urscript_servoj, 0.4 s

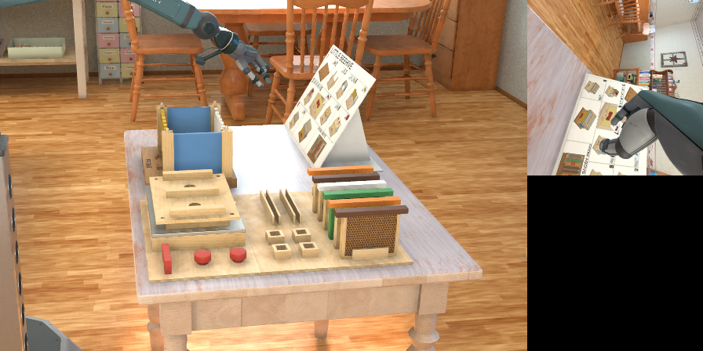R joints 80 71 48 8 -55, 186 -820 206, -41 -51 -75, 78 -63 0, 18, tips 15 23 125, 15 70 126, 6 44 74. Torso joints 716. Base. Camera -2004 -371 804, 91 -19 -37, -20 -98 2
servoj([1.3957, 1.2471, 0.8305, 0.1354, -0.9622])
rq_move(206)
set_thumb([0.015, 0.023, 0.125])
set_index([0.015, 0.070, 0.126])
set_middle([0.006, 0.044, 0.074])
set_torso([0.716])
set_base([0.000, 0.000, 0.0000])

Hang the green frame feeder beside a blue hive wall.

rq_move(207)
set_middle([0.006, 0.043, 0.075])
set_base([-0.029, 0.000, 0.0151])
